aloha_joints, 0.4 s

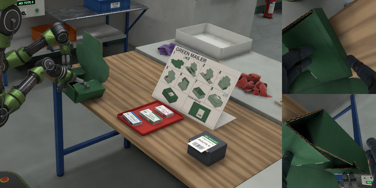R joints -23 -20 130 -34 -59 -99, 468 -95 857, 51 35 -79, -72 68 -16, 126, tips 0 -74 145, 12 74 147, -12 74 147. L joints -21 14 108 -33 -98 -118, 557 85 876, 10 -14 -99, 65 76 -4, 59, tips 0 39 146, 12 -37 146, -12 -38 147. Torso joints 564. Base. Camera -458 -1594 1748, 61 65 -46, 75 -65 7
[-0.371, 0.246, 1.878, -0.571, -1.709, -2.051, 0.47, 0.000, 0.039, 0.146, 0.012, -0.037, 0.146, -0.012, -0.038, 0.147, -0.404, -0.349, 2.263, -0.601, -1.037, -1.721, 1.00, 0.000, -0.074, 0.145, 0.012, 0.074, 0.147, -0.012, 0.074, 0.147, 0.564, 0.000, 0.000, 0.000]

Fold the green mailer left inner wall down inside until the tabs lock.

[-0.460, 0.192, 1.773, -0.831, -1.759, -1.660, 0.48, 0.000, 0.039, 0.146, 0.012, -0.038, 0.147, -0.012, -0.038, 0.146, -0.383, -0.342, 2.252, -0.550, -1.044, -1.748, 0.92, 0.000, -0.063, 0.149, 0.012, 0.073, 0.146, -0.012, 0.073, 0.147, 0.564, 0.000, 0.000, 0.000]
